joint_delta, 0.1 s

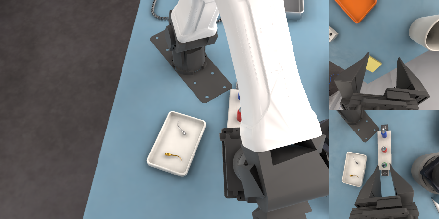R joints 73 25 102 82 83 12, 92 -94 903, -26 -43 -86, -86 51 0, 28. L joints 1 26 75 80 91 1, 397 296 959, -3 2 -100, 0 100 2, 75. Camera 334 140 1470, -24 -50 -83, -85 52 -7

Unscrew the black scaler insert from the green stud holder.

R427470543473447605499
